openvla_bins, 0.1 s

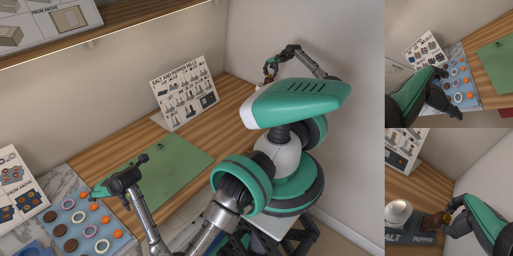R 460 -316 1668, 2 76 65, -59 -51 62, 34, tips 15 22 124, 24 71 125, 6 72 126, -10 41 66, -21 39 60. L -263 242 941, 0 75 66, 88 31 -36, 96, tips 15 12 123, 21 -106 124, 4 -106 125, -13 -107 122, -28 -104 102. Base. Camera 1037, 0 -76 -65

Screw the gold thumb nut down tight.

128 129 127 128 112 115 90 128 128 128 128 128 128 128 128 128 128 128 128 128 128 128 128 128 128 128 128 128 255 128 128 128 128 128 128 128 128 128 128 128 128 128 128 128 128 128 128
